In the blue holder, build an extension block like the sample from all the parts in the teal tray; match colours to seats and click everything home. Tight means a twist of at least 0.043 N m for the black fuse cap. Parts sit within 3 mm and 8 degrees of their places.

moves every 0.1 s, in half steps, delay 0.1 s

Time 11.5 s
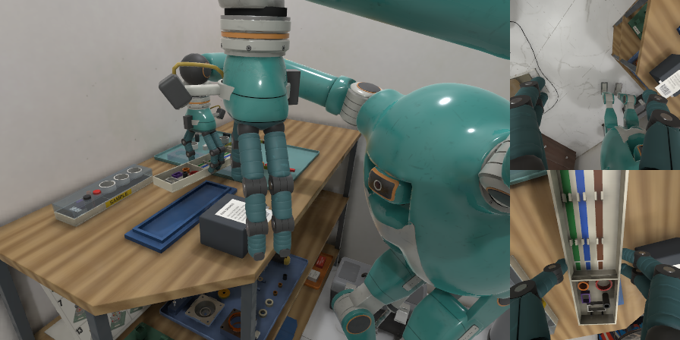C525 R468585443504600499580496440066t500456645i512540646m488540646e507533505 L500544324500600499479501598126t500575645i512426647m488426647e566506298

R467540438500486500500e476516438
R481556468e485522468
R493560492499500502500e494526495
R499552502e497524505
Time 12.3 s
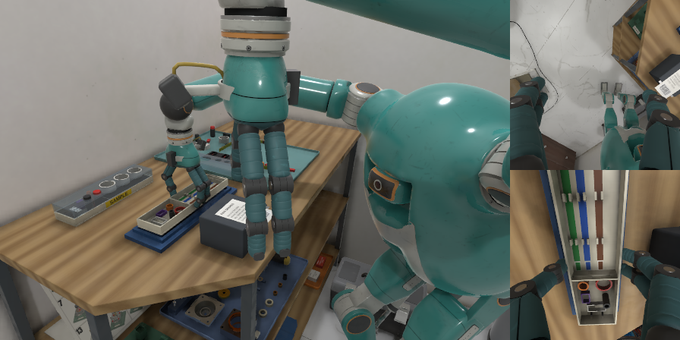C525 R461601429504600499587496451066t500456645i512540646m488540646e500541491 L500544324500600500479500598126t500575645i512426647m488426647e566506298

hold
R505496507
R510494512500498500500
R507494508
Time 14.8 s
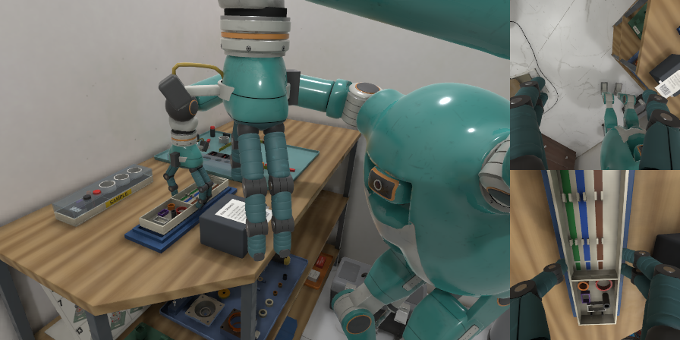C525 R461602431501600499588499452066t500456645i512540646m488540646e501541494 L500544324500600500479500598126t500575645i512426647m488426647e566505298

R502490501498500495500
hold
hold
R498506499
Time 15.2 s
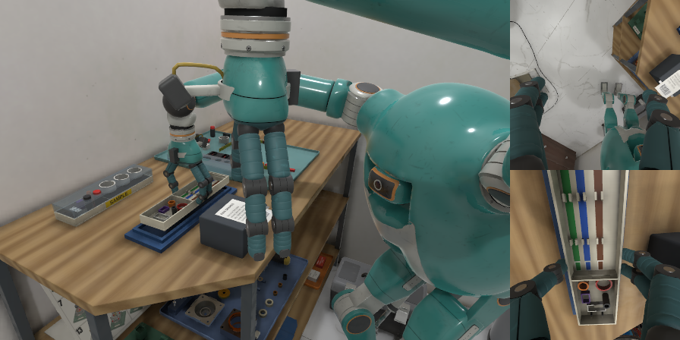C525 R462600431503600498588496452066t500456645i512540646m488540646e501540494 L500544324500600500479500598126t500575645i512426647m488426647e566505298

R496510495
R496510495
R497506496
R498504499
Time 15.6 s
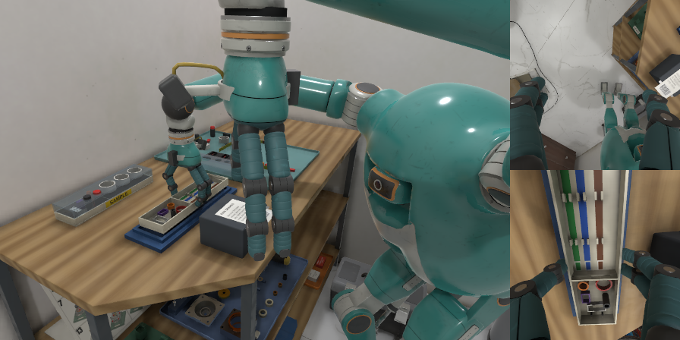C525 R461602431504600498588496452066t500456645i512540646m488540646e501541493 L500544324500600500479500598126t500575645i512426647m488426647e566505298

R496504498
R494504499
R494504499
R498504499
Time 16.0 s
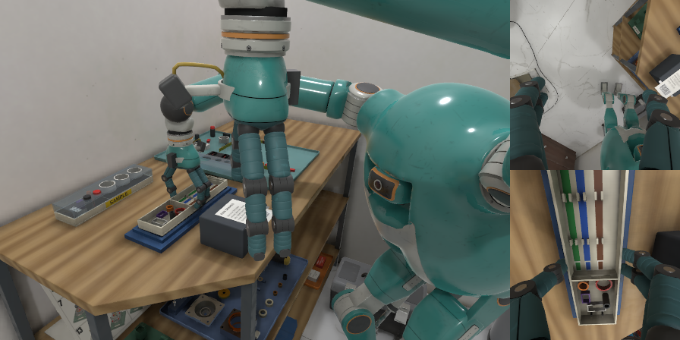C525 R460603430504600498588496452066t500456645i512540646m488540646e500542492 L500544324500600500479500598126t500575645i512426647m488426647e566505298

R502504501501500503500
R504504502502500505500
R502502501502500505500
R503500499
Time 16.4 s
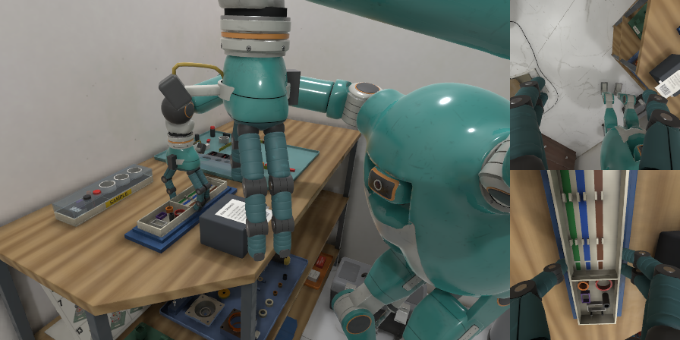C525 R460604430502600499588498452066t500456645i512540646m488540646e500542493 L500544324500600500479500598126t500575645i512426647m488426647e566505298

hold
hold
hold
R500502500
R500504500
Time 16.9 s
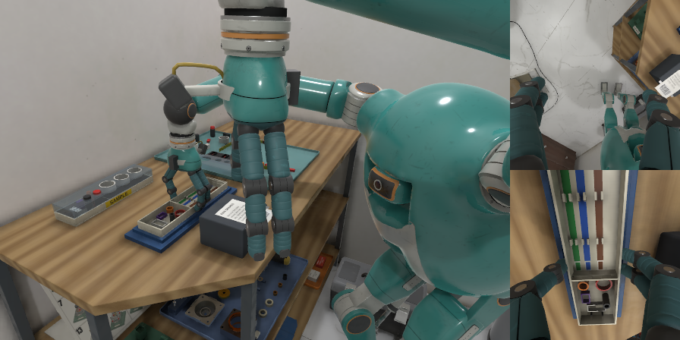C525 R460604430500600499588499452066t500456645i512540646m488540646e500542493 L500544324500600500479500598126t500575645i512426647m488426647e566505298

R500506500
R500506500
hold
hold
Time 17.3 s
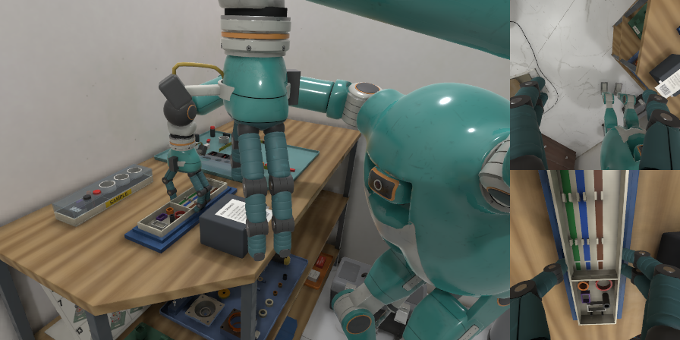C525 R460605430501600499588499452066t500456645i512540646m488540646e500543493 L500544324500600500479500598126t500575645i512426647m488426647e566505298

Rt500512499i500490499m500490499
Rt500501500i500500501m500500501
Rt500499500i500502500m500502500
Rt500498500i500503500m500503500
Rt500497500i500504500m500504500
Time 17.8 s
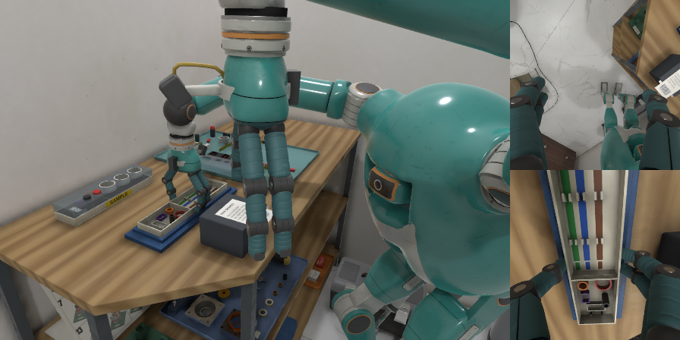C525 R460605430501600499588499452070t500454645i512541646m488541647e500543493 L500544324500600500479500598126t500575645i512426647m488426647e566505298

Rt500493500i500510500m500510500
Rt500492500i500512500m500512500
Ri500508500m500507500
Rt500497500i500503500
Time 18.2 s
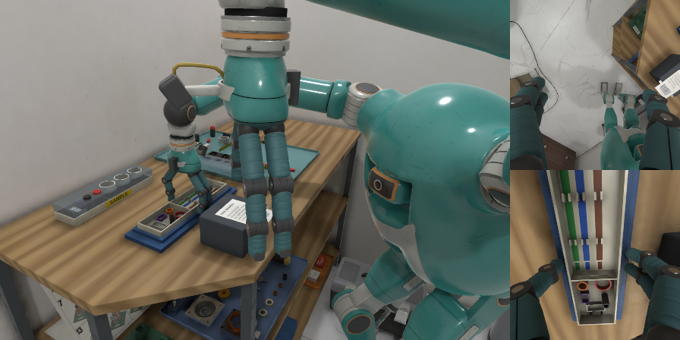C525 R460605430501600499588499452086t500447646i512550647m488550647e500543493 L500544324500600500479500598126t500575645i512426647m488426647e566505298

Rt500501500
Rt500502500i500499500
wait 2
R500488500
R500474500
R500460500
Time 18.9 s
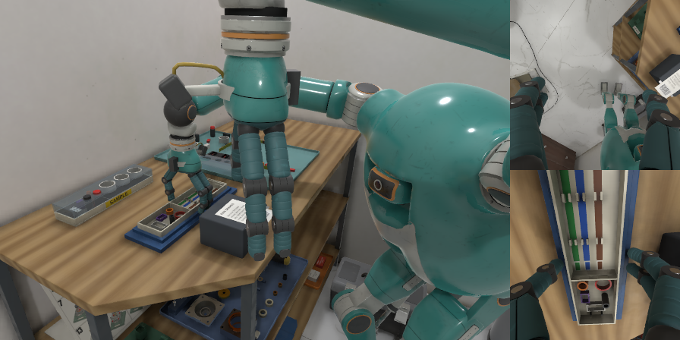C525 R460604430500600499588499452087t500448645i512551646m488551647e500542493 L500544324500600500479500598126t500575645i512426647m488426647e566505298

R501452503t500504500i500495500m500496500
R511452514t500511500i500488500m500488500e510470516
R525458531t500511500i500488500m500488500
R535472545500496500500t500509500i500488500m500488500
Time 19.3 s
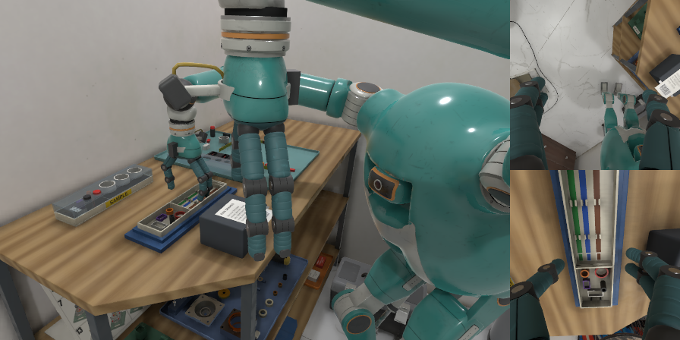C525 R461595431500600499588499452079t500451646i512547646m488548647e501538494 L500544324500600500479500598126t500575645i512426647m488426647e566505298

R546490555499494497500t500505500i500488500m500488500
R549498559499492497500t500504500i500488500m500488500
R549500559499492497500t500510500i500488500m500488500
R549502559501492498500t500512500i500488500m500488500
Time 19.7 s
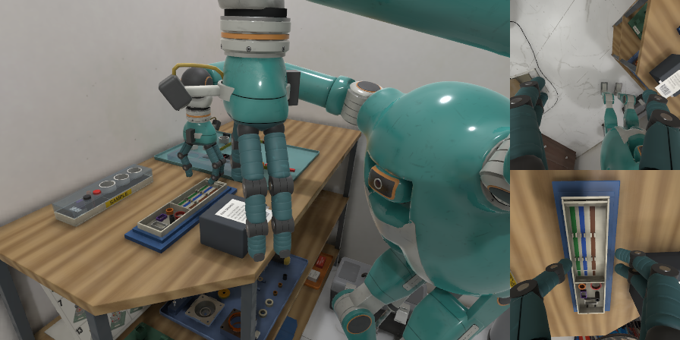C525 R470592442501600499590499456055t500460646i512533647m488533647e508535507 L500544324500600500479500598126t500575645i512426647m488426647e566505298

R549502559501492498500t500512500i500489500m500488500
R549502559499492497500t500512500i500495500m500495500
R550502560499492497500t500507500i500496500m500495500
R549502559499492497500t500505499i500495499m500495499
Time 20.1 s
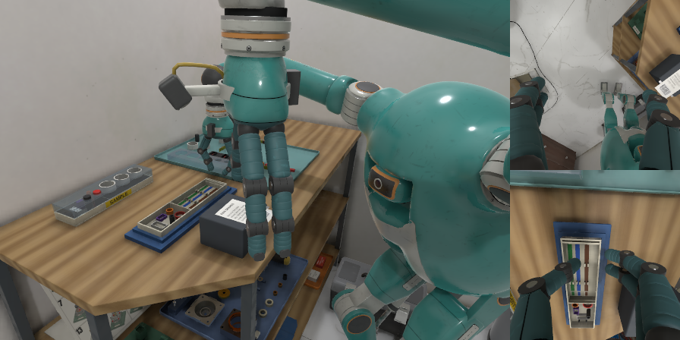C525 R481592455502600499592498461030t500474646i512520647m488521647e517534520 L500544324500600500479500598126t500575645i512426647m488426647e566505298

R549502559499492497500t500503500i500498500m500498500
R548502560499490497500t500507498i500496499m500496499
R548502560501490498500t500514495i500491497m500491497
R549502559501492498500t500502500i500498500m500498500
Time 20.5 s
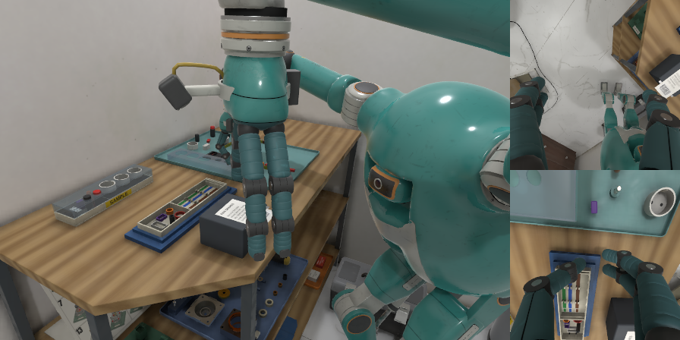C525 R492593468503600498594496467020t500480645i512517646m488517646e530533532 L500544324500600500479500598126t500575645i512426647m488426647e566505298

R549502559502492496500t500497502i500503501m500503501
R545502557500492496500
R542504553499494497500e569496528
R539506547500496500500
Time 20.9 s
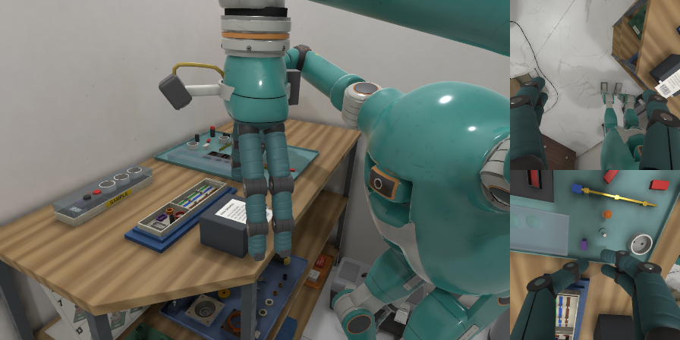C525 R502593481505600499596495473017t500482645i512516646m488516646e545530540 L500544324500600500479500598126t500575645i512426647m488426647e566505298

R534506540500496500500
R527510532
R519518523
R511520514
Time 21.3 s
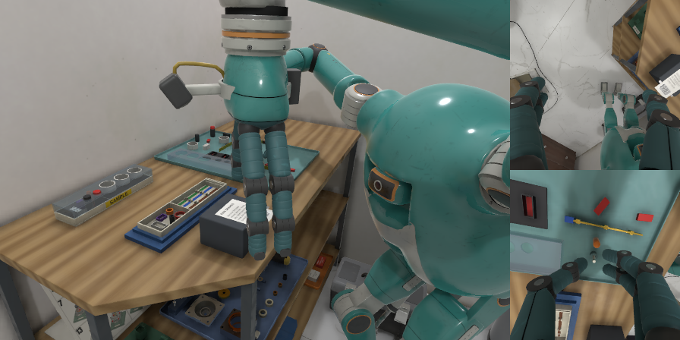C525 R510595489505600498597495476019t500481646i512518646m488518647e557529544 L500544324500600500479500598126t500575645i512426647m488426647e566506298

R504520505
R500512500
hold
hold
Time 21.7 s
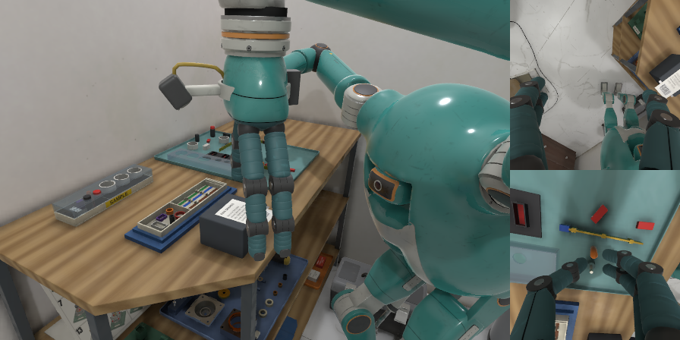C525 R511599491505600498597494476019t500481646i512518646m488518647e559529545 L500544324500600500479500598126t500575645i512426647m488426647e566506298

hold
R495512504
R491524504500498500500
R494528504
R497524501
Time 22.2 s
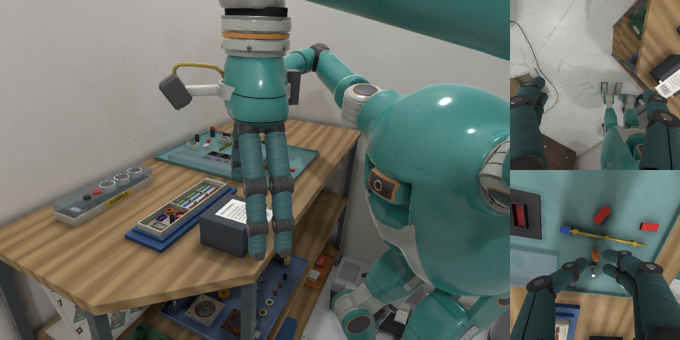C525 R510601492506600499597494476019t500481646i512518646m488518647e558529544 L500544324500600500479500598126t500575645i512426647m488426647e566506298

R500518500
R500514500
hold
hold
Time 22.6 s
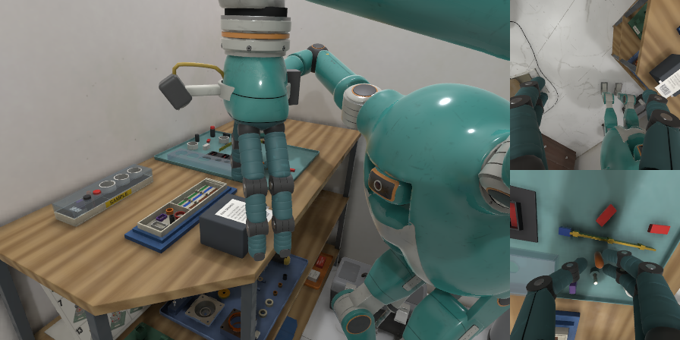C525 R510606492505600499597494477019t500481646i512518646m488518647e557529544 L500544324500600500479500598126t500575645i512426647m488426647e566506298

hold
Rt500505500i500495500m500495500
hold
Rt500505500m500495500
Rt500505500i500495500m500495500
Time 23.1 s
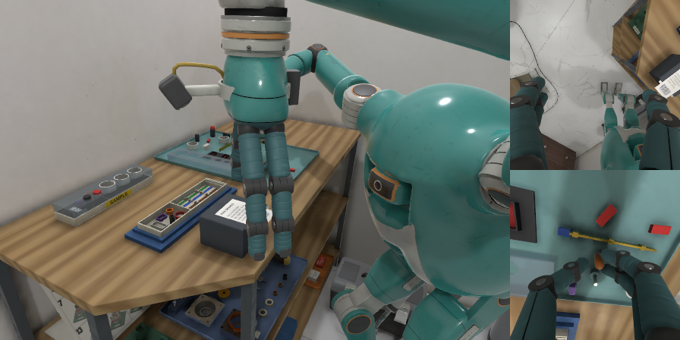C525 R510606492505600499597494477014t500484646i512515647m488515647e557529544 L500544324500600500479500598126t500575645i512426647m488426647e566506298

Rt500505500i500495500m500495500
Rt500505500i500495500m500495500
Rt500505500i500495500m500495500
Rt500500499i500498500m500499500
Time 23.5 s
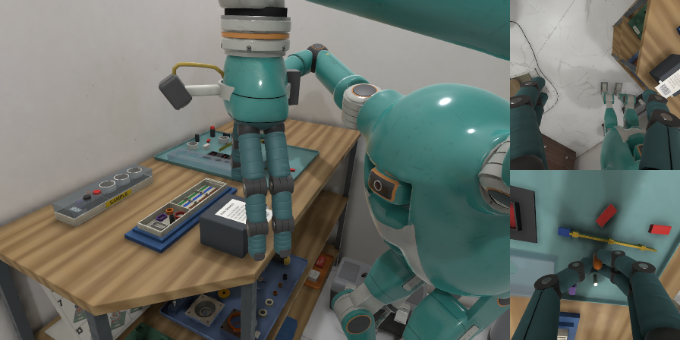C525 R510606492505600499597494476004t500489646i512510647m488510647e557529544 L500544324500600500479500598126t500575645i512426647m488426647e566506298

Rt500504498i500497499m500497499
Rt500506497i500496498m500496498
hold
Rt500506498i500496498m500495498
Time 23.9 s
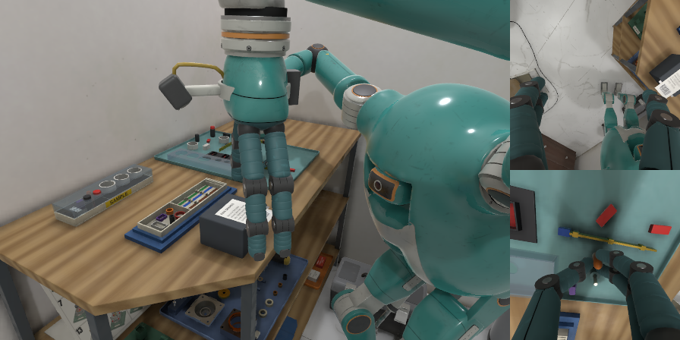C525 R510606492505600499597494476001t500490645i512509647m488509647e557529544 L500544324500600500479500598126t500575645i512426647m488426647e566506298

hold
Rm500496498
hold
R500492500
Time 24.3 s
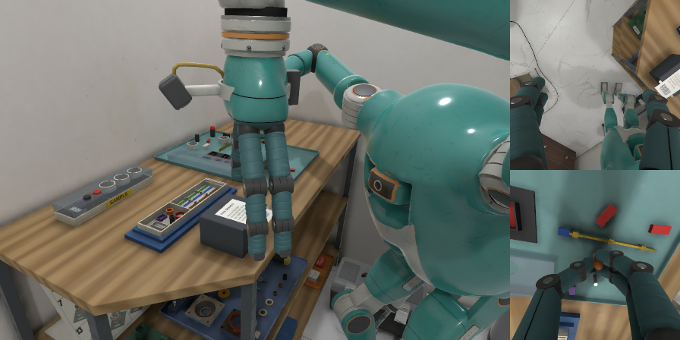C525 R510606492505600499597494476000t500491645i512509646m488508647e557529544 L500544324500600500479500598126t500575645i512426647m488426647e566506298

R500476500
R493462492
R479452476501502498500
R460454455503504499500
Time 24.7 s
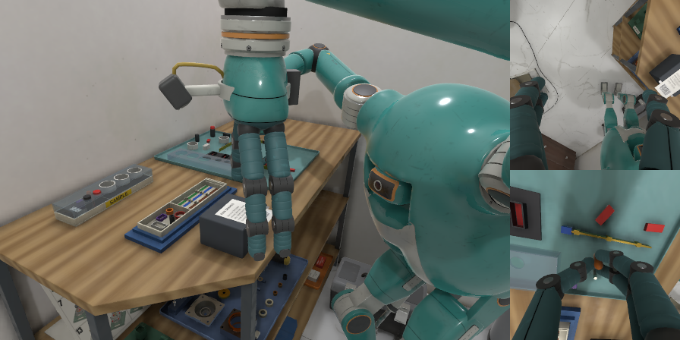C525 R509601491505600498597495476000t500491645i512508646m488508646e557529544 L500544324500600500479500598126t500575645i512426647m488426647e566506298

R444464438505506498500
R434478426505508498500
R430490422505510498500e391512442
R429496419505510498500e396508431
